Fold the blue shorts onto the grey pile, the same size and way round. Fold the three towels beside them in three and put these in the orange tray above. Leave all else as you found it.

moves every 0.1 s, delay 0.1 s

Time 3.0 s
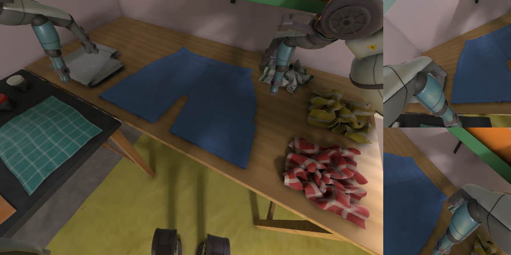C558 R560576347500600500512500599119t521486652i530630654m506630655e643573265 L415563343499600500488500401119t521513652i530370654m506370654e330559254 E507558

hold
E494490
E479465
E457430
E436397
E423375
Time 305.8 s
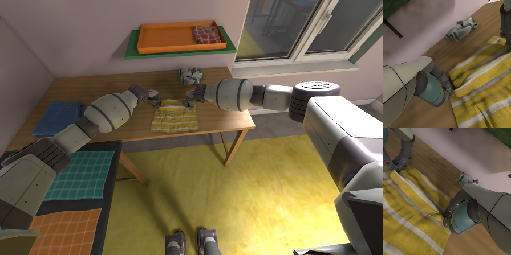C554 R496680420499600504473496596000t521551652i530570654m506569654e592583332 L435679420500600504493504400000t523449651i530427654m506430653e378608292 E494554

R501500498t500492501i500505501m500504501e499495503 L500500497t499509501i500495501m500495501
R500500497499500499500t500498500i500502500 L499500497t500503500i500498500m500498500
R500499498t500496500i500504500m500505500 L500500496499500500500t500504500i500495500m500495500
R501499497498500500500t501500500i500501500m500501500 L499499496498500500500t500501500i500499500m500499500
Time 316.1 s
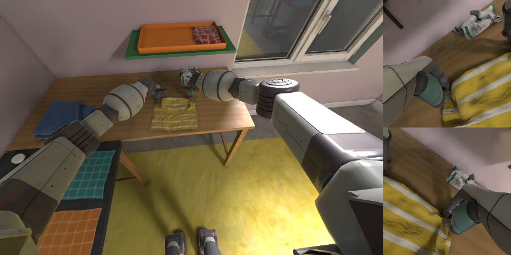C554 R495684446500600499489501599000t522552651i530571654m506570653e567585339 L436684439500600500510500401000t521448651i530430654m506431653e398606308 E494554

Rt503522490i500483493 L500505500t503478491m500505498
Ri500483493 Li499518493
R500504500t503523490i499483493
R500504500m500495498 L500504501t503478491i498519493m500502500
Ri499482493
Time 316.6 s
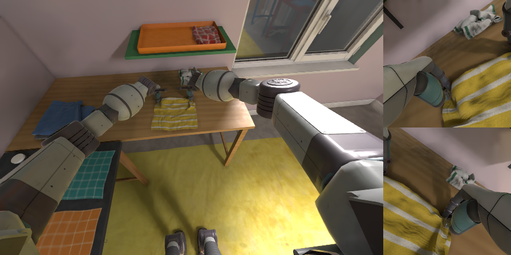C554 R495684446500600499489501599000t522552651i530570654m506567652e567585339 L436684439500600500510500401000t521447651i531430654m506436651e397606308 E494554

Lt504477490m500503499
Rm500494497 Li499520492
Lt504476490
hold
Lm501503499
Rm501495498 L500504500
R501502500 L500503500t504476489i499521491
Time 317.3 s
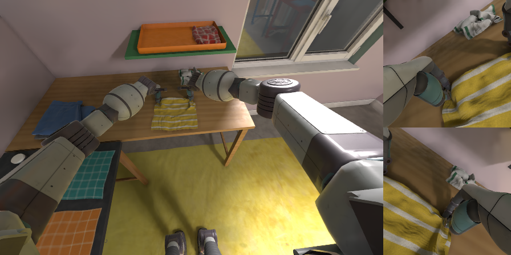C554 R495684446500600499489501599000t521552651i529570654m506566652e567585339 L436683439500600500510500401000t521447651i530430655m506438651e397606308 E494554

R501500499 L500500499
R500497499t503523490 L499498499
R500494499 L499495499
R500492498501500500500 L499492499
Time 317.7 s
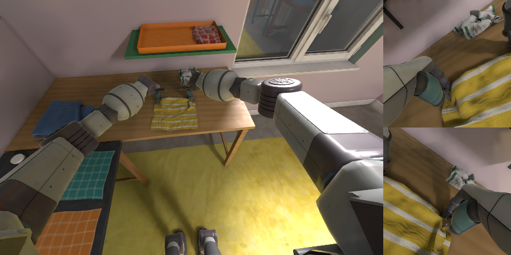C554 R495683445500600499489501599000t521552651i529570654m506566653e568585338 L436683438500600499510499401000t520447651i529430655m507439651e397606307 E494554

R501492497 L500491498
R500493497m500494497 L500492497499499500500
R500492498 L500493498
R500492498500501499500 L500492499
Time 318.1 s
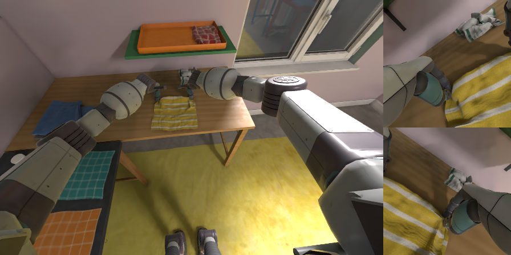C554 R495679444500600500489500599000t521552651i529570654m506566652e571583339 L436678438500600499511499401000t520447651i529430655m507439651e395605307 E494554

R500493498 L500493498
R500494498t503524490 L500494498
R501494498 L500495499
R501496498i500481493 L500497499
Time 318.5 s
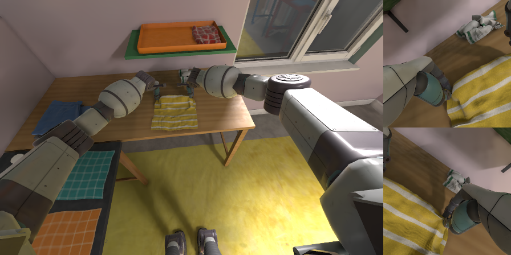C554 R495675444501600500490500599000t521553651i529570654m506566652e573581339 L436675437500600499511499401000t520447651i529430655m507439651e394604307 E494554

R501499499i500481492 L500499499
Ri499480492
R499501500
L499501500
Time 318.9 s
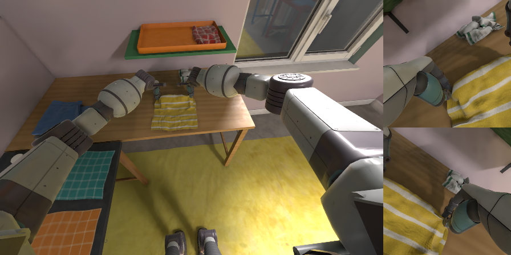C554 R495674443501600500490500599000t521553651i530570654m506566652e573581339 L436674437500600499511499401000t520447651i529430655m507439651e393603307 E494554

hold
Rm501494498
hold
R500502499t504524489m501494497 L500502499
R500503499
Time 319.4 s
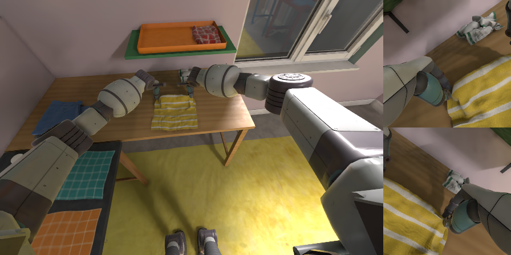C554 R495674443501600500490500599000t521553651i530570655m506565653e573581339 L436674437500600499511499401000t520447651i529430655m507439651e393603307 E494554

L500502499
hold
hold
hold
R500497498501500500500 L500498498501500500500
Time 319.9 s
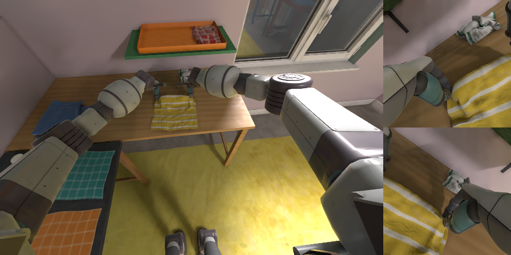C554 R495675443501600500490500599000t521553651i530570655m506566653e573581339 L436674437500600499511499401000t520447651i529430655m507439651e393604307 E494554

R500493497 L500494496502500500500
R501488495502500501500e512492500 L500489494503500500500
R501486493503499501500 L500485493503500500500
R502484490503499501500 L500484490503500501500
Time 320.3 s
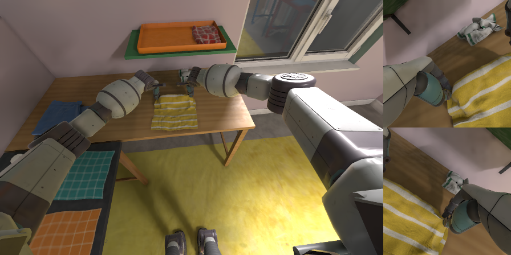C554 R495672442500600502490499599000t521553651i530570655m506566653e576580339 L436672436500600501511501401000t520447651i529430655m507439651e390604305 E494554

R501483488503500500500 L500483488504500501500
R501482487504500500500 L500484486504500500500e481499488
R500483486504500501500 L500485486504500500500
R502486485504500501500 L499486485504500500500
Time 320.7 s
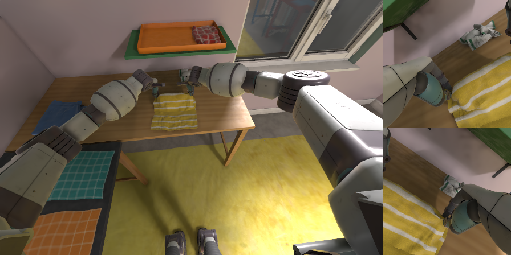C554 R495665438500600507489493599000t521553651i530570655m506566653e583577338 L436665432499600507511507401000t520447651i529430655m507439651e384604300 E494554

R501487485504500501500 L500487484504500500500
R502489483504500500500e518496495 L500488483505500500500
R501488482505500500500e517496495 L500489482505500500500
R502489480505500500500 L500489480505500501500
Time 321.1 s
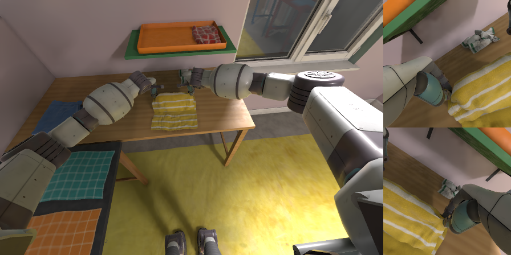C554 R496660433499599512489488599000t521553651i530570654m506566653e591576336 L436660426499599512511512401000t520447651i529430655m507439651e377605294 E494554

R502490479505500501500 L500489479505500501500
R503492478504500501500 L501492478504500501500
R503495478504500501500 L501495478504500500500
R502497479505500500500e514503492 L501497479505500500500e486502482
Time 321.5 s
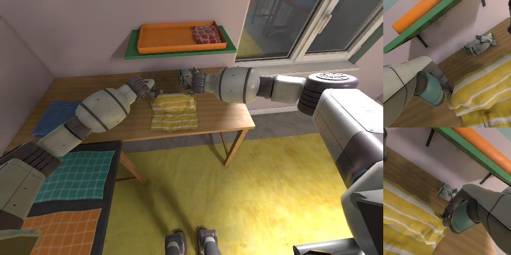C554 R497655425498598520490480597000t521553651i530570654m506566653e598576332 L436656419497598520511520403000t520447651i529430655m507439651e371606287 E494554

R502500478505500500500e513504492 L500500478505500501500
R502502477505500500500e512507491 L500502478505501501500
R502503478505500501500e512509490 L501503477505501501500
R502504478506500501500e511510490 L501504477506500500500
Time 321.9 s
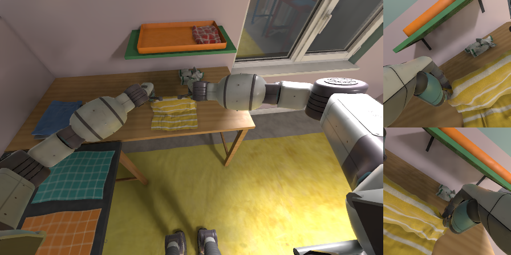C554 R498654417497596526490474596000t521553651i530570654m506566653e604578329 L436654410497596526511527404000t520447651i529430655m507439651e366608280 E494554

R503506478506500500500e510510490 L501505477506500500500
R502506477505500500500e509511490 L501506478505500501500
R501506479505500501500e508511490 L501506479505500501500
R502508480505500501500e508511490 L501508480505500501500
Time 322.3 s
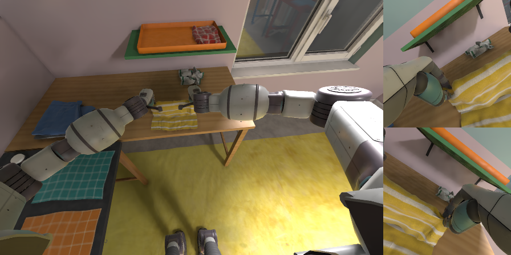C554 R498656407496594535490465593000t521553651i530570654m506566653e608582325 L437656400496594535510535407000t520447651i529430655m507438651e362611271 E494554

R502511480506500500500e506513490 L501511480505500501500
R502512481506500500500e505513490 L501511482506500501500
R501513481506500501500e504514490 L500513482506500500500
R502516482505500501500 L501516482506500500500
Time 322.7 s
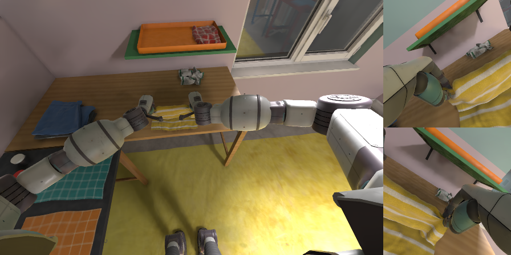C554 R499659400495591542490458590000t521553651i530570654m506566653e610587321 L437659393495591542510542410000t520447651i529430655m507438651e361614263 E494554

R501516482505500500500 L501517483505500501500
R502515484505500500500 L501517484505500501500
R501516484505500501500 L501516485505500501500
R502517484505500501500 L501517485504500500500
